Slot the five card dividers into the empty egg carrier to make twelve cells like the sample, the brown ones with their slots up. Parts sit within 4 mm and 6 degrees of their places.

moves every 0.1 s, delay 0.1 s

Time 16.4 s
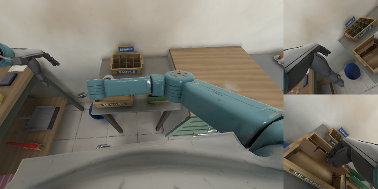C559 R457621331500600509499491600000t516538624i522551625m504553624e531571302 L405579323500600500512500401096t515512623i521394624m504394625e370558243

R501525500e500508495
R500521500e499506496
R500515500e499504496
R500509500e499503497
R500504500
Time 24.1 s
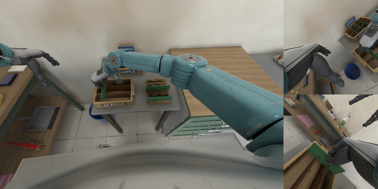C559 R444619335489599505401490488000t516541624i521554625m505554626e537561309 L405579323500600500512500401096t515512623i521394624m504394625e370558243

R500515502496500500500
R500519501
R500521501
R500520500
R500515501
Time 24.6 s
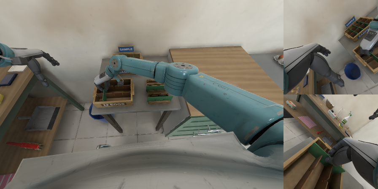C559 R444628336489599500401489489000t516541624i521554625m505554626e531566305 L405579323500600500512500401096t515512623i521394624m504394625e370558243

R500509501
R500504500
hold
R500501500
hold
Rt501509497i499495498m500496498
Rt500503499i500498499m500499499
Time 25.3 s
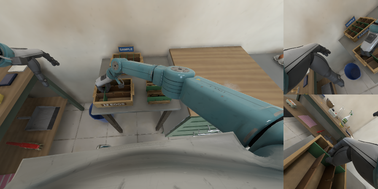C559 R444631336489599501401489489000t516540624i521555625m504554626e529567303 L405579323500600500512500401096t515512623i521394624m504394625e370558243

R500500500t500499500i500501500m500501500
R500499500t500499500i500501500m500501500
Rt500498500i500502500m500502500
R500498500t500498500i500502500m500503500
R500494500t500494500i500505500m500506500
R501484500500502500500t500493500i500506500m500507500e510489509
R505474501500505500500e520484516
